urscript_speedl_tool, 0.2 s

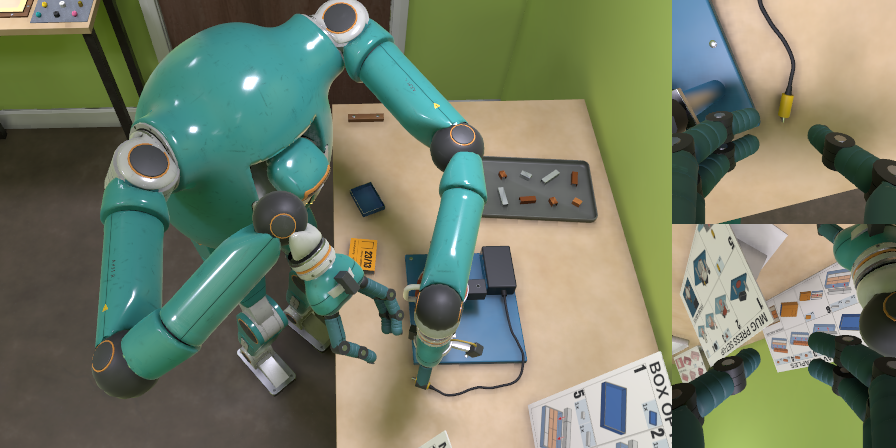R 47 886 379, 56 71 -42, 59 1 81, 36, tips 0 -27 146, 12 26 147, -12 26 147. L 152 1165 447, 3 100 -2, -35 0 -94, 36, tips 0 27 145, 12 -26 146, -12 -27 147. Base. Camera 1262, -1 84 55, 100 2 0

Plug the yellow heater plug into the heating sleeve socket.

speedl(in_tool([0.000, 0.000, 0.000, 0.00, 0.00, 0.00]), a=5) # right
rq_move(182) # right
set_thumb([0.000, 0.000, 0.000]) # right
set_index([0.000, 0.000, 0.000]) # right
set_middle([0.000, 0.000, 0.000]) # right
speedl(in_tool([-0.026, 0.008, 0.122, 0.02, -0.11, 0.34]), a=5) # left
rq_move(181) # left
set_thumb([0.000, 0.000, 0.000]) # left
set_index([0.000, 0.000, 0.000]) # left
set_middle([0.000, 0.000, 0.000]) # left
set_base([0.000, 0.000, 0.00])
